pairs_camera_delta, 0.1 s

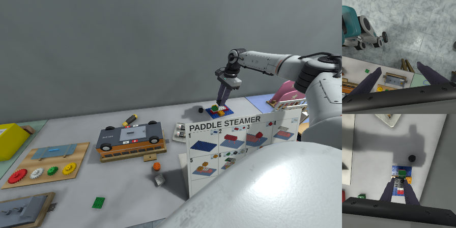R 300 -74 711, -1 74 68, -25 -66 71, 31. L -463 278 33, 0 73 68, -84 37 -40, 128. Base. Head -33 43. Camera 530, 0 -73 -68

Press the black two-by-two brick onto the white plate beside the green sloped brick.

R: position x=+11 y=+2 z=+21 rotation rx=+0.5 ry=-2.7 rz=-3.0 grip=-31 | base forward=+0 left=+0 turn_left=+0.0 | head pan=+0.1 tilt=+0.0
